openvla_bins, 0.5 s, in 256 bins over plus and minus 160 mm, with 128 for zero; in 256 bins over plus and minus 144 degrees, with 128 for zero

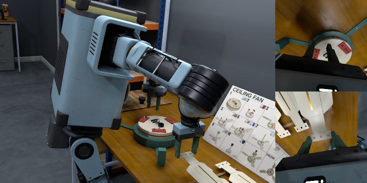R 182 230 1059, -6 94 34, -91 9 -40, 64. L 79 79 1433, -8 94 32, 88 22 -43, 37. Base. Camera 668, 6 -94 -34

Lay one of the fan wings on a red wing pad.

118 98 185 128 134 131 116 163 121 187 128 126 127 85 128 128 128
